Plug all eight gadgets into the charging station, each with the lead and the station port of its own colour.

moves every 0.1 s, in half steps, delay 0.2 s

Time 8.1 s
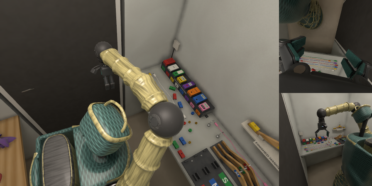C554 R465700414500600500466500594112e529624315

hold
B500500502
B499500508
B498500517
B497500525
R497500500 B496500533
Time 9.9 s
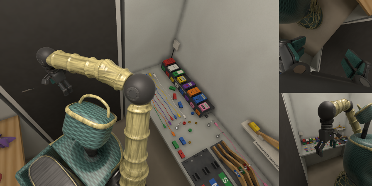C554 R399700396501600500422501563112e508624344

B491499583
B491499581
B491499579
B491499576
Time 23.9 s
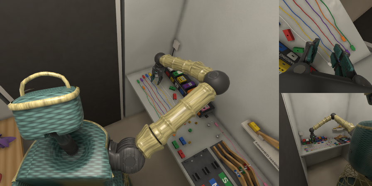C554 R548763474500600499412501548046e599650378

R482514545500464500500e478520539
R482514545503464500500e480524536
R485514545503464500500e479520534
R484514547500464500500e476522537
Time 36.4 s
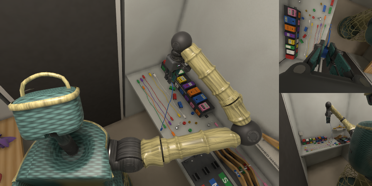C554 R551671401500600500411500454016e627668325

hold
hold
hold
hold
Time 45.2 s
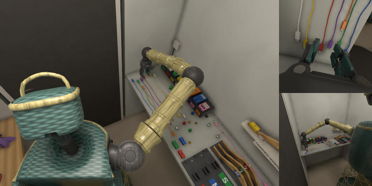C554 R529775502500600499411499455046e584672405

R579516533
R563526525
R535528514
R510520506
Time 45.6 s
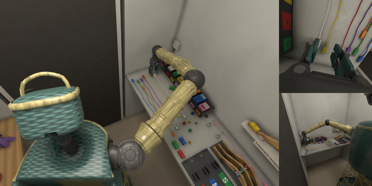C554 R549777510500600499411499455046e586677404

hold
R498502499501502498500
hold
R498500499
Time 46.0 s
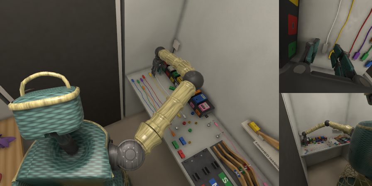C554 R554781512500600499411500455046e586680405

R498500499500498500477
R498512496502496501500
R499526492502492501500
R501536493e504522501
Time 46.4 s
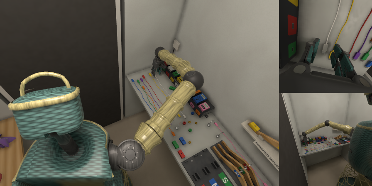C554 R554782512500600499411500455045e586680405

R498534499
R499528502
R497520500
R498510499
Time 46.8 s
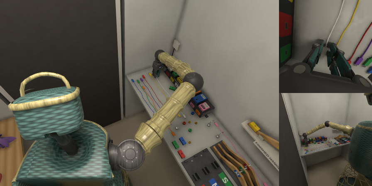C554 R554788511500600500412500452023e586683405

hold
hold
R498504499500500500490
R498504499500500500490
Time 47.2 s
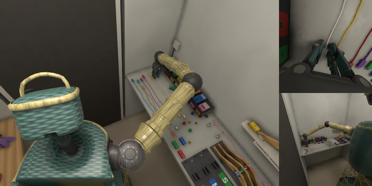C554 R554791511500600500412500452023e586684406

R498504499500500500481
hold
hold
hold
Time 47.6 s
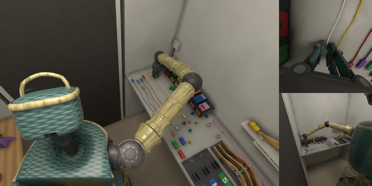C554 R554791511500600500412500452016e586684406

R500482497500502500500
R501446496500504500500e510476488
R504410493500514500500e517460477
R506396484500526500500e519450471
R509396477500534500500e521446466
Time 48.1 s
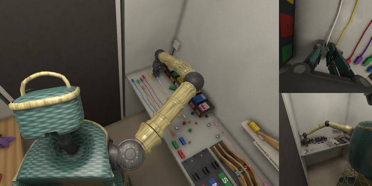C554 R554784511500600500411500454016e587682404

R513398472497538500500e524450460
R517400467497540500500e526454457
R518402463500538500500e526452454
R520402462500538500500e526454451
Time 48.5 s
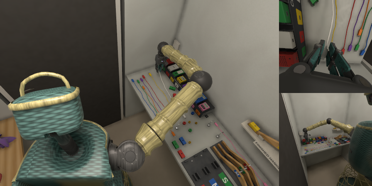C554 R557762505500600500402500478016e592671397

R521402460498540499500e526462451
R520408454497540500500
R521414447497540500500
R520434433500540500500
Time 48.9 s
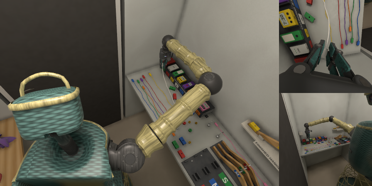C554 R561741497500600501400500507016e598661386

R516470416500538500500e546496427
R508514413497538500500e550520432
R505554423497540500500
R506580437497540500500
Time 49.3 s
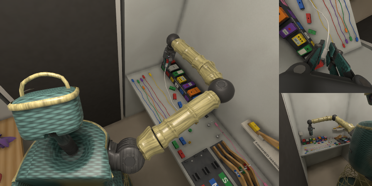C554 R565731482500600501406500535016e606657372

R511592449499538502500
R520592467500538500500e521536481
R530594486500538500500e514538496
R539594504500538500500
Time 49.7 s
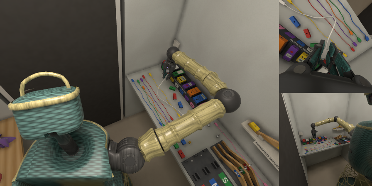C554 R567748469500600500420500561016e614663362

R543592518500538500500
R542586522500536500500
R540582521501534498500e494526526
R534572518503524500500
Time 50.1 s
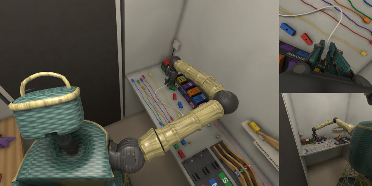C554 R576768471500600499441501581016e615669364

R530558515503512500500
R524538512
R518518510
R512506508
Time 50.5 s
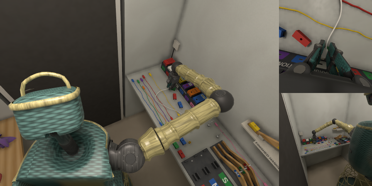C554 R583783474500600500454500589016e613674369

R509500505
R506498502
R502498501
hold
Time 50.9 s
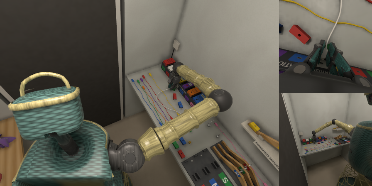C554 R586785476500600500453500589016e613675371

hold
hold
R506500505500502500500
R513500509
R515500510
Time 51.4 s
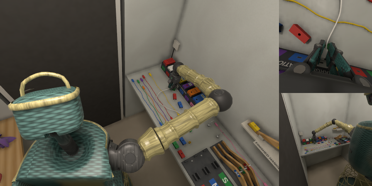C554 R586785476500600500454500589016e613675371

R510498506
R507498504
R507498504e502508501
R509498505
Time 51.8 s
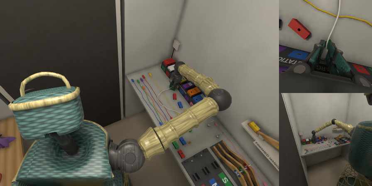C554 R590785478500600500454500589016e612675372

R510498506
R510500506
hold
hold
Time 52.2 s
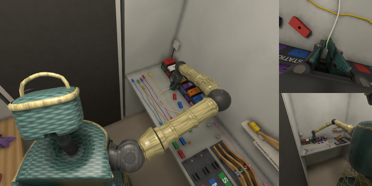C554 R591785479499600500454500589016e612676372

hold
R509500505
R513500506
R513500506
hold
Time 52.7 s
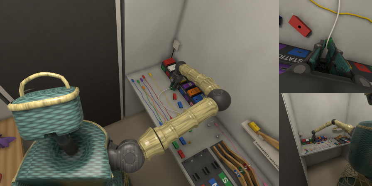C554 R591785479499600500454500589016e612677372

hold
R513500509
R518500510
hold
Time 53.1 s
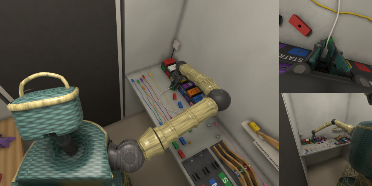C554 R592785479499600500454500589016e612677372

R518500510
hold
hold
R518500510
hold
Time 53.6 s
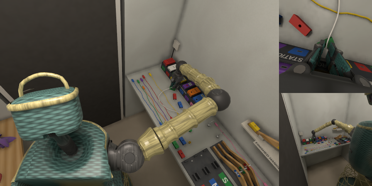C554 R592785479498600499454500589016e612677373

R507500504
R498500499
R496500499
R497498497
R496498499
hold
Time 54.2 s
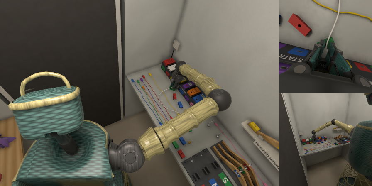C554 R592785479500600500454500589016e612676372

R496498499500500500517
hold
R497494500
R500474500
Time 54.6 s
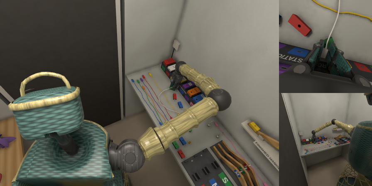C554 R591785479500600500454500589028e612676372

R498452499500498500513e506490487
R493436496500490500500e507486482
R486430498500478500500e503482487
R478436505498470499500e497482497
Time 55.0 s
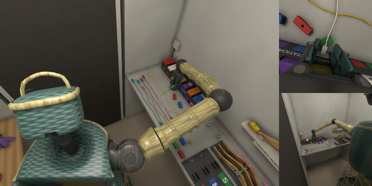C554 R591778479500600501453500588046e613675370

R468446513498466499500
R461460522500464500500
R455468528500462500500
R452480532498462499500
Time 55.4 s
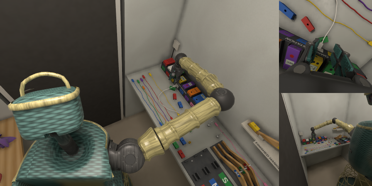C554 R586766481500600500434500575046e613671369

R452488535500464500500
R451494537499464502500e472500542
R453498536500464500500e472504542
R452500538500464500500e469502542
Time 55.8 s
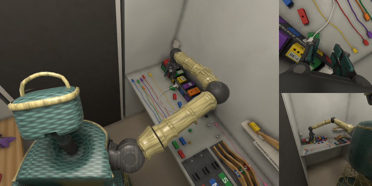C554 R576762488500600500416500554046e607667376

R451500537500464500500e469502542
R451498537500464500500
R451498537500464500500
R452500538502464501500
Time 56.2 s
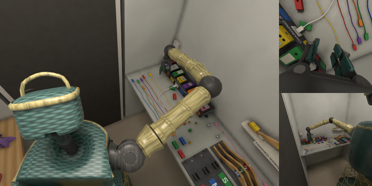C554 R566762496500600499404500529046e601668386

R452500538502464501500
R453502536500464500500
R452508535501464498500e465510538
R455516535501464498500e467516535
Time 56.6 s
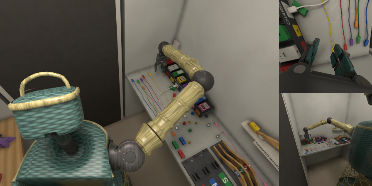C554 R556762504500600499400500502046e593668395

R457526532500464500500e469526537
R465536528502466501500
R473548519502466501500
R482556511500470500500
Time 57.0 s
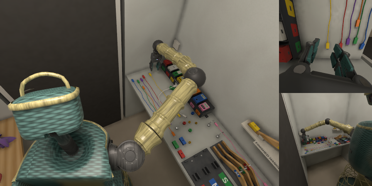C554 R546767512500600499403500475046e585672403

R490558505500476500500
R496546502500486500500
R500526500
R498508499503500500500
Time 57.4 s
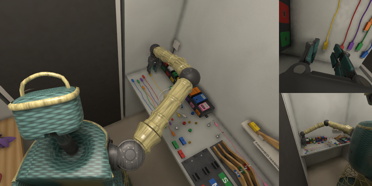C554 R543779514500600499410500456046e581678408

R498500499
hold
hold
R500514494500498500477e506514500
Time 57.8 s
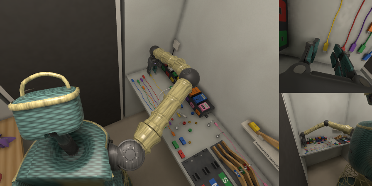C554 R543781514500600500410500455046e581679409

R499530489500494500500
R499538492
R498536496
R498530499
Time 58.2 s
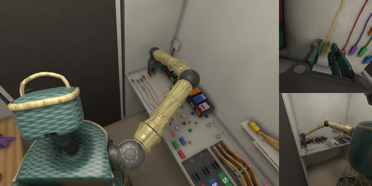C554 R543785513500600500412500453023e582681409

R498520499
R498510499
hold
hold
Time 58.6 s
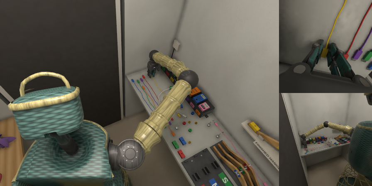C554 R543791513500600500412500453023e581684410

R500502500498500499477
hold
R498502499500500500500
hold
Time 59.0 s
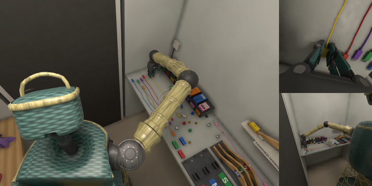C554 R543791513500600500412500453016e581684410

R500488497500504500500
R501460498500512500500e506482492
R504442495500522500500e512474486
R508446491500530500500e512474486
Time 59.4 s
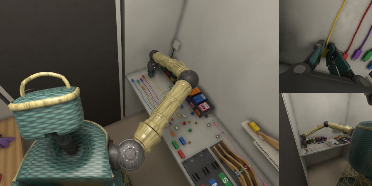C554 R543789512500600500411500455016e581683409

R512462486498536499500e511474483
R517470486500538500500e516478482
R521476481500538500500e520484480
R525478477500538500500
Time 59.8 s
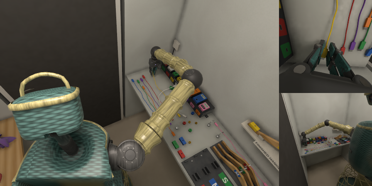C554 R546779511500600500403500477016e584678406

R526484475500538500500
R526488475500538500500
R529492475498538499500
R529494475498536499500
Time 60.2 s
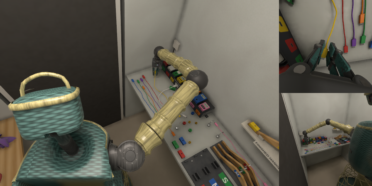C554 R551775506500600500400500506016e588674401

R528498474500536500500e524496475
R529498475500538500500e526500472
R530498473500538500500
R530500473500538500500
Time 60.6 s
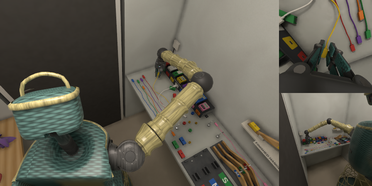C554 R558775500500600500406500533016e593671396

R529502475500538500500
R529502475497538500500
R529504475497538500500e519502477
R529506478500536500500
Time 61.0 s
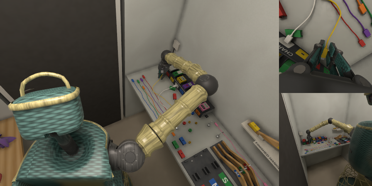C554 R565775495500600500419500559016e598670390

R530512481501536498500
R527518484500538500500
R522526493500534500500
R521534502500528500500e500516506
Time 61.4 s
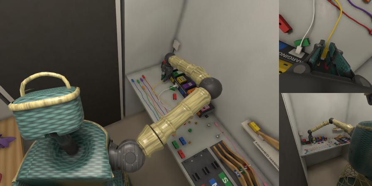C554 R571777490500600500438500579016e602670385

R521532510501520498500e497516510
R519520511e498514509
R515508507
R510502503500500500500
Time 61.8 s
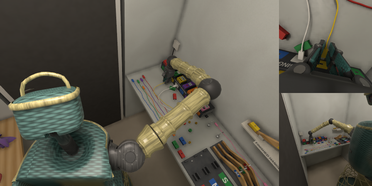C554 R576784491500600500454500589016e602673386

R505498504
hold
hold
R498498499
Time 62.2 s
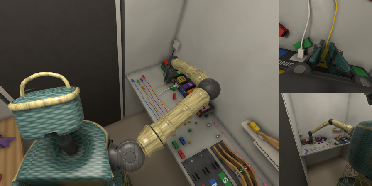C554 R578785492500600500454500589016e602674387

hold
R503500503
R511500509
R512502510
R511500509
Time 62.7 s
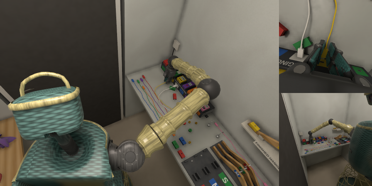C554 R579785493500600500454500589016e602674387

R509500505
R509498505
R509498505
R513498506
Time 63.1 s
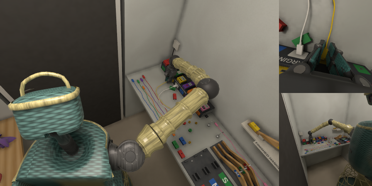C554 R581785495500600500454500589016e601675388

R516498509
R519498511
R524498512
R524498512
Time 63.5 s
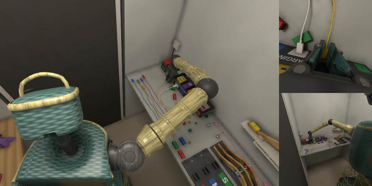C554 R583785495499600499454501589016e600676389

R524500512
R524500512
R516500509
R502500501e505498494
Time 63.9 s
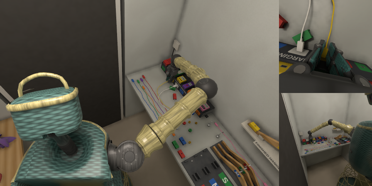C554 R583785496498600498454501589016e600677390

R494500498
hold
hold
R496498499500500500517
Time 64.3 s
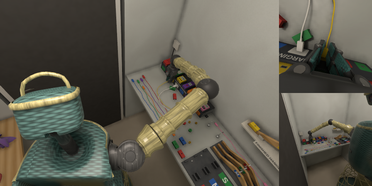C554 R583785496500600500454500589016e601676388

R497494500
R498474499
R498452499500498500513
R491436498500488500500
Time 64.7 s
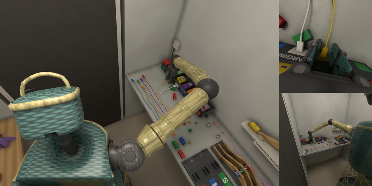C554 R583784496500600500454500589033e601676388

R484432494498478499500e506478484
R476440498498470499500
R472450499500464500500
R461460503499462502500
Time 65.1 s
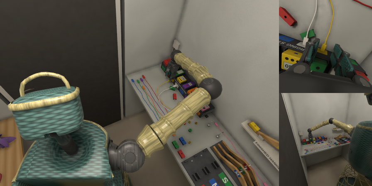C554 R581771495500600500444500583046e602671385

R452466507499464502500
R445476509498464499500
R444486510500464500500e484496518
R444494510500464500500e485504521
